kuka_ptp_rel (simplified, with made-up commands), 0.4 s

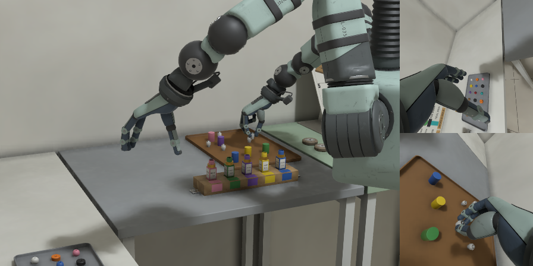R joints 143 54 -17 85 -10 -26 -72, 486 -496 858, 0 -1 -100, 92 39 -1, 6, tips 13 29 105, 20 48 106, 5 49 105, -8 34 49. L joints 170 -13 -36 129 -34 -11 -11, 433 287 1053, 0 0 -100, -100 0 0, 81, tips 13 10 103, 18 -89 104, 3 -89 105, -11 -90 102. Torso joints 679. Base. Camera -109 1373 1444, 36 -89 -29, -92 -38 0

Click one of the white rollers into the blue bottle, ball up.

R: PTP_REL {A1 15.00, A2 -3.83, A3 -8.62, A4 14.14, A5 2.05, A6 0.44, A7 -4.73}
R: GRIP(0.0)
R: SET_ring({ring_x 0.0, ring_y 1.0, ring_z -1.3})
L: PTP_REL {A1 -0.18, A2 0.08, A3 0.01, A4 0.12, A5 0.04, A6 0.29, A7 -0.12}
SET_torso({t1 1.4})
